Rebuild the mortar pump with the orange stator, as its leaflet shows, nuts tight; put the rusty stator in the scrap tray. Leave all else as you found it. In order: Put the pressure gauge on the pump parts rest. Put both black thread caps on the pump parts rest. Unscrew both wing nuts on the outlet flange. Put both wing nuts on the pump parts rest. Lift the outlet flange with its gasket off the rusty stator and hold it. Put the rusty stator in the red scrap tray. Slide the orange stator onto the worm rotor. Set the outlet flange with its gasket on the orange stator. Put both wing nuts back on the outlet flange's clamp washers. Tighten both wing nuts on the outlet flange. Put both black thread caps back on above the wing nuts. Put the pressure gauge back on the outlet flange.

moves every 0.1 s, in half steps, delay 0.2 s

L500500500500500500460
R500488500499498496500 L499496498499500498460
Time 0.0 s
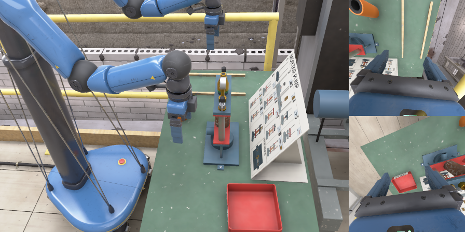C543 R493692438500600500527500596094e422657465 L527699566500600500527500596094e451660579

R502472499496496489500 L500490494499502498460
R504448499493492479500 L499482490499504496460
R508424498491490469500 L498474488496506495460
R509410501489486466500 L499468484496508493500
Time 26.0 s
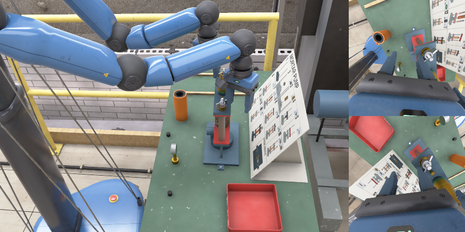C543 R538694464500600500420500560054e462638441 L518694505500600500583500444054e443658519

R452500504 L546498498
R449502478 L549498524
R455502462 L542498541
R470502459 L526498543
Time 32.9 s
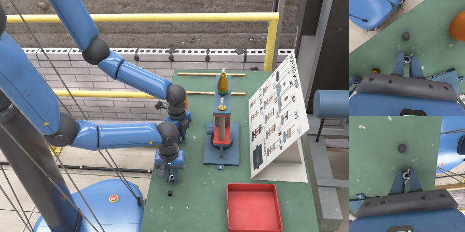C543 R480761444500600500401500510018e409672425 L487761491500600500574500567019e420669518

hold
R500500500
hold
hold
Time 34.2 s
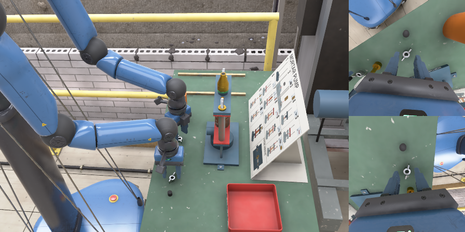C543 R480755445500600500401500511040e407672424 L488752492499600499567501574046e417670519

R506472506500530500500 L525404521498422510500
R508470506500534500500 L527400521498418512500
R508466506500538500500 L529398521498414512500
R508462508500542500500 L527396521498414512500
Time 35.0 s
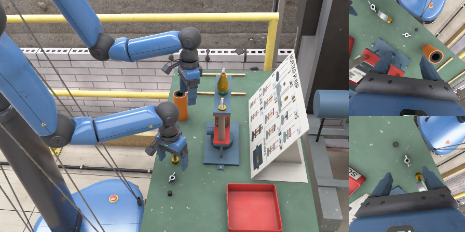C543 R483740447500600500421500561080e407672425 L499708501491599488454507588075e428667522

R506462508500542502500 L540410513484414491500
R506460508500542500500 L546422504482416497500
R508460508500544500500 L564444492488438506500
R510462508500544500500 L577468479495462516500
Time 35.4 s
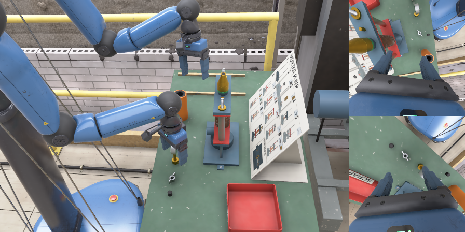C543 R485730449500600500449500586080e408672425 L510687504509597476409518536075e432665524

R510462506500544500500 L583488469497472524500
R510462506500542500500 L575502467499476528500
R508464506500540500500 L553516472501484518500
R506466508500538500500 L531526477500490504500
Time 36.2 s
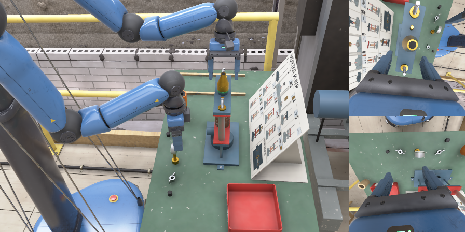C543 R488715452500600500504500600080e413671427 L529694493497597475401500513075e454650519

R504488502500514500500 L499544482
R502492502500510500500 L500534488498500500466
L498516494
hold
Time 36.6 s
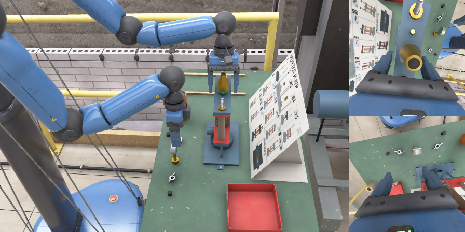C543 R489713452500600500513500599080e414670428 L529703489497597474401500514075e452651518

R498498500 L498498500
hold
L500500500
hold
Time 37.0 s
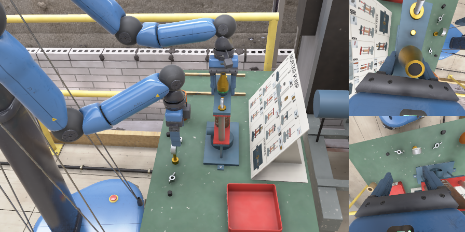C543 R489713452500600500513500599080e414670428 L529703489497597474401500513056e452651518

R500500500
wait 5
L500502500
hold
hold
L500492500
L500480500
L500470500
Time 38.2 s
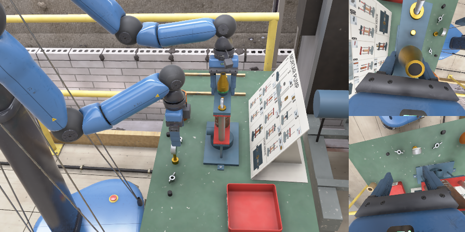C543 R489713452500600500513500599080e414670428 L529703489497597474401500513056e452651518

L500464500
L498450500
L498442500
L500440500500500500500
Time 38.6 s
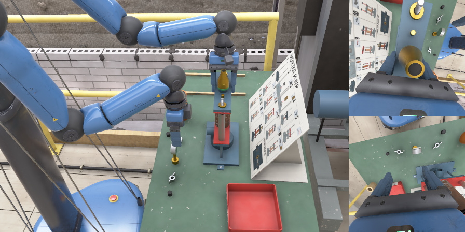C543 R489713452500600500513500599080e414670428 L529696489497597475401500513056e453651518

L500444500
L500454506
L501468516
L503482532
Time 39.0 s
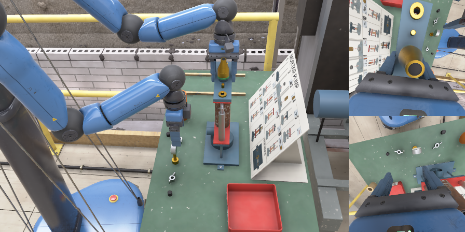C543 R489713452500600500513500599080e414670428 L529686489497597475401500513056e455649518

L504490548
L507494568
R500498504 L509494584
R509496518500500498500 L511494594
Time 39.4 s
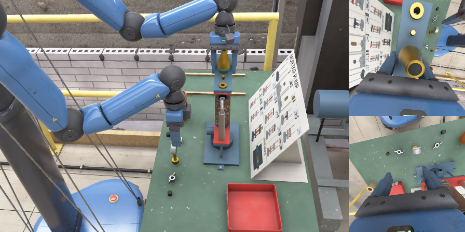C543 R489713452500600500513500599080e414670428 L530684500497597475401500514056e456649522

R519496535500500494500 L512496600
R530494557500500490500 L512496602
R541490573497500486500 L512494598
R545488580497500484500 L511494584
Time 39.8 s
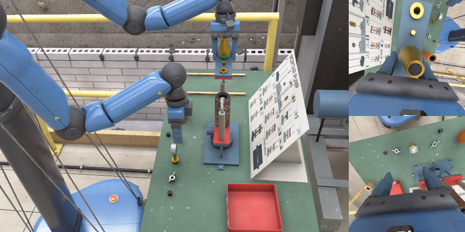C543 R492713458503600499513500599080e418669431 L533684519496597475401500514056e458647532

R545488582499500484500 L508494568
R543490580499500484500 L504494548
R543490574499500484500 L501494532
R532490559500500488500 L499494514
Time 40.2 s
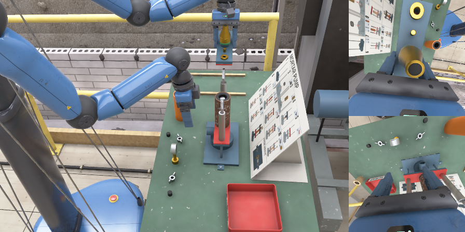C543 R503710478516599497514501599080e426665440 L536684537497597475401500513056e460644539

R521492539500500492500
R511496520
hold
L498494498498500500500
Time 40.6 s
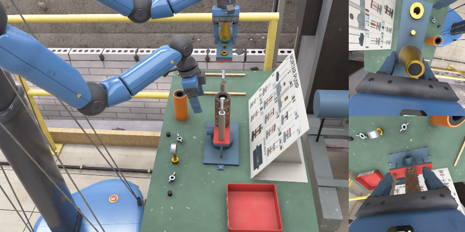C543 R509709487522598497514500599080e430661445 L536684539497597475401500513056e460643540

hold
hold
hold
hold
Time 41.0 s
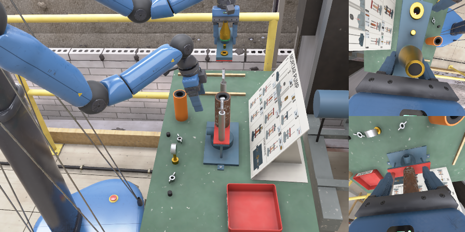C543 R509709487522598497514500599080e430661445 L536684539497597475401500513056e460643540

L498492498
hold
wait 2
R512502498
R528506495
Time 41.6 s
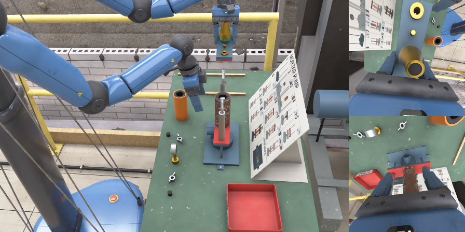C543 R509709487522598497514500599080e430661445 L536683539497597475401500513056e460643540

R546510494
R558514492
R564514490
R560514490 L498494500
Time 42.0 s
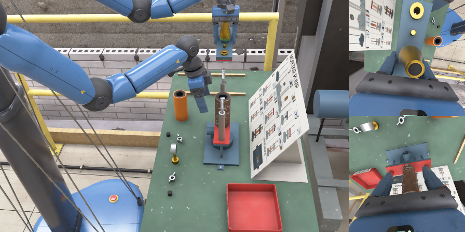C543 R517711486522598497514500599080e437657447 L536683539497597475401500513056e460643540

R548510492
R530504495
R514500497
hold
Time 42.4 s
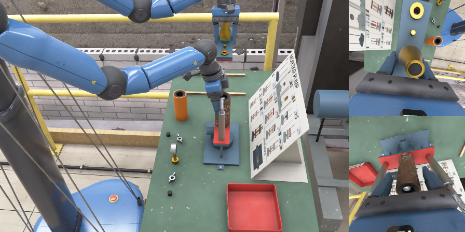C543 R529715485521598497514500599080e446650449 L536683539496597475401500513056e460643540

hold
R498498500500498498460
hold
R498498500500500500500
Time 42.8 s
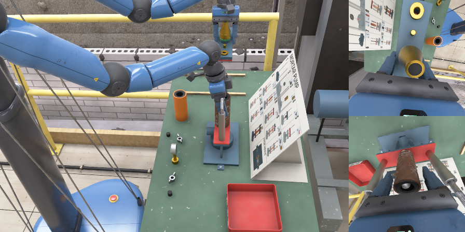C543 R530715485522598497513500599080e447650449 L536683539497597475401500513056e460643540

hold
hold
hold
hold
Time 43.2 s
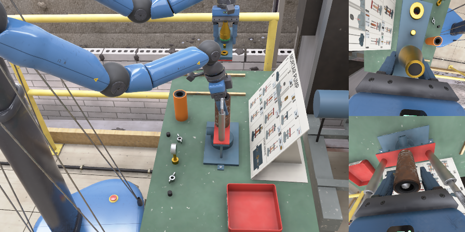C543 R530715485522598497513500599055e447650449 L536683539496597475401500513056e460643540

hold
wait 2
R498482500
R498464500
R500438500
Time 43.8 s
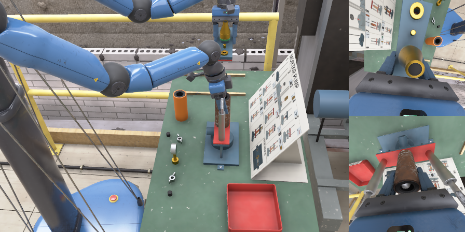C543 R530715485522598497513500599054e446650449 L536683539497597475401500513056e460643540

R498418500
R496408500
R496408500
R498412500
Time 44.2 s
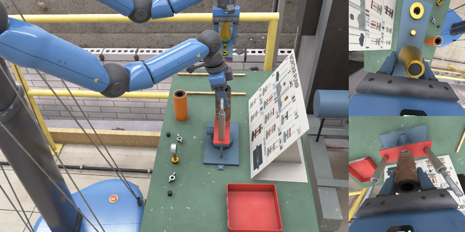C543 R530701485522598497513500599054e446650449 L536684539496597475401500513056e460643540

R500418500
R500434500
R498454498
R498474498
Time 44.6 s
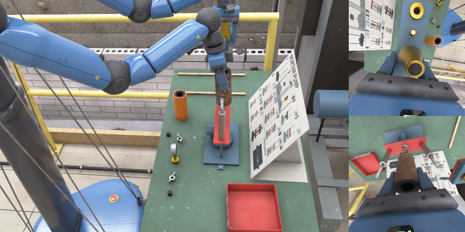C543 R530683485522598497513500599054e449647450 L536683539496597475401500513056e460643540

hold
R496494500
hold
hold
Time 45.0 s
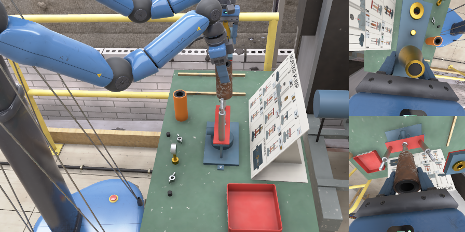C543 R530680485522598497513500599054e450647451 L536683539496597475401500513056e460643540

hold
hold
R494494498
hold
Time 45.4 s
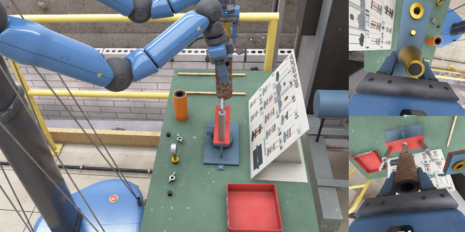C543 R530680485522598497513500599054e450647451 L536684539496597475401500513056e460643540

hold
hold
R482494493
R463494483
R439494470
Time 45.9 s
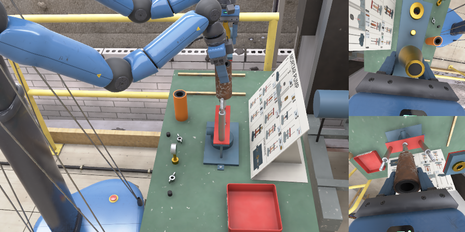C543 R530680484522598497513500599054e448648450 L536683539496597475401500513056e460643540

R424494459
R426496443500498502500
R437496426
R461500409500500500500
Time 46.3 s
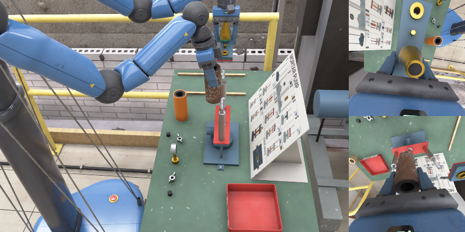C543 R515680475522598497512500599054e438658444 L536683539496597475401500513056e460643540

R484508399502500498500
R510520394500500502500
R532532395498498504500
R548540398
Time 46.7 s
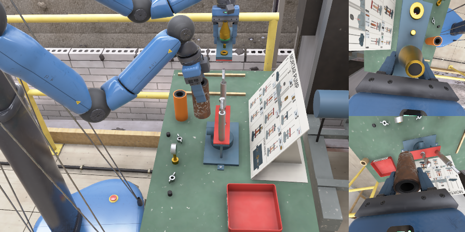C543 R511683454521598498512499599054e432663433 L536683539497597475401500513056e460643540

R558544398498500502500
R560544398500500502500
R560544396500498500500
R558546398500498500500
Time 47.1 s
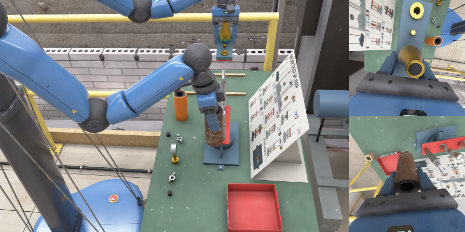C543 R522692435519598498511500599054e437662425 L536683539497597475401500513056e460643540

R555550406
R543562424
R532574445498498500500
R517578469
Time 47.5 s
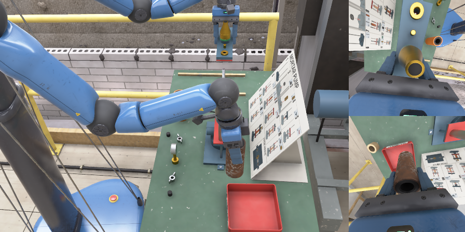C543 R536706412518598499510500600054e445657417 L536683539497597475401500513056e460643540

R508574488500500500500
R500558498
R498534500
R496514502
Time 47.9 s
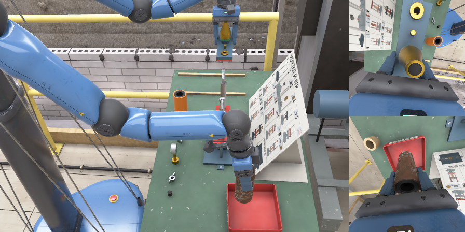C543 R538722408517598498509500600054e449654415 L536684539496597475401500513056e460643540

hold
hold
R498494500
R498496500
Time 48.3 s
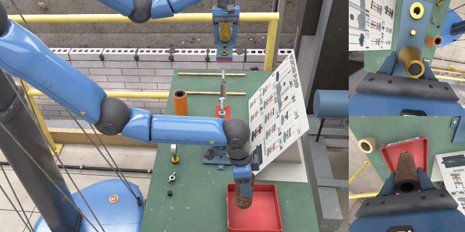C543 R538726408518598498509500600054e449653415 L536683539496597475401500513056e460643540

R498504500
R496512500
R496518500500498502500
R498524500
R498530500500500500500
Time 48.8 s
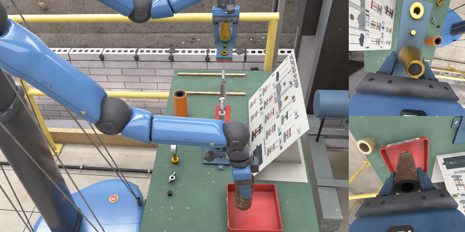C543 R538730408517599499508500600054e450652415 L536683539496597475401500513056e460643540

R496538500
R498536500
R498528500
R498514500
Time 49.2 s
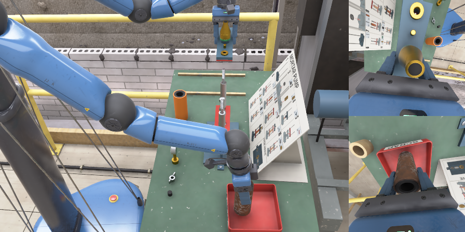C543 R538739408517599498508500600054e455648415 L536683539496597475401500513056e460643540

R498506500500500500526
hold
hold
hold
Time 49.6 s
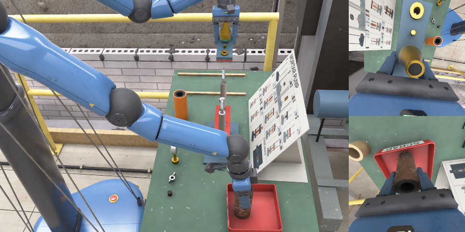C543 R538741408517599498509500600054e458645415 L536683539496597475401500513056e460643540

hold
hold
hold
hold
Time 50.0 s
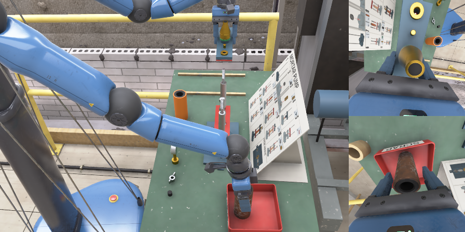C543 R538741408517599498508500600080e458645415 L536683539497597475401500513056e460643540

R498486498
R498470500
R496460500
R496454500
R498452498
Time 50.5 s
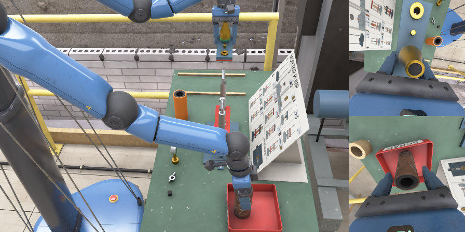C543 R538736408517599498508500600080e453650415 L536683539496597475401500513056e460643540

R498452500
R490460506500498500500
R479470515500496500500
R459484528500492498500
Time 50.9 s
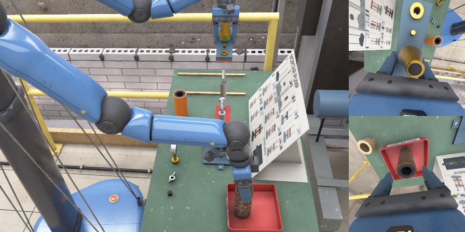C543 R537725409517599499507500600080e449654416 L536683539496597475401500513056e460643540

R440494542502486498500
R416500557502482500500
R400500570500478498500
R393502576500476498500
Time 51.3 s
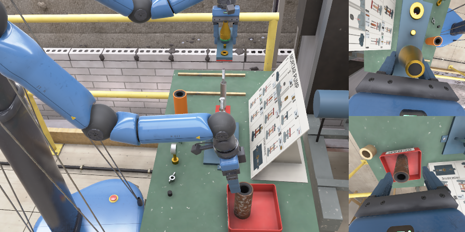C543 R525724417518598501498499600080e434663419 L536683539496597475401500513056e460643540

R391502580502476498500
R395502584502476498500
R405502588502476500500
R428502599502476500500
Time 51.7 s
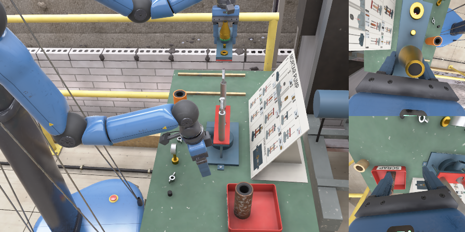C543 R502724435520598504481499598080e411671423 L536683539496597475401500513056e460643540

R450502610502474498500
R472502621502474498500
R491504630502474498500
R499504636502474498500
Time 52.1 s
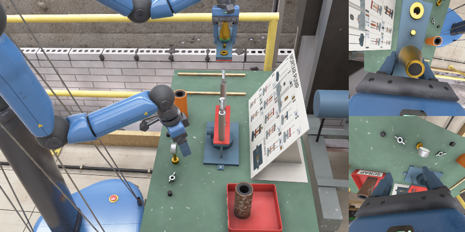C543 R490724461520598509460499592080e404672425 L535683539497597475401500513056e460643540

R501502638502476498500
R503502640502476498500
R503502638502474498500
R503500638502474498500
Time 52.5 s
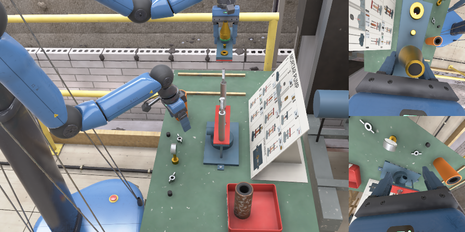C543 R491725487519597512446500584080e414670435 L536683539496597475401500513056e460643540

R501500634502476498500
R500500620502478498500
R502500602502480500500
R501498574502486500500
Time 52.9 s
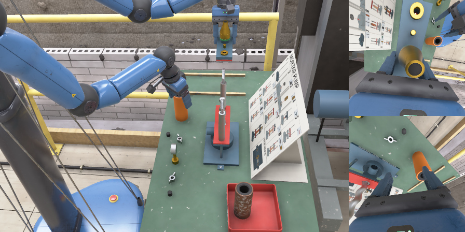C543 R491726518517597516431500572080e424662451 L536683539497597475401500513056e460643540

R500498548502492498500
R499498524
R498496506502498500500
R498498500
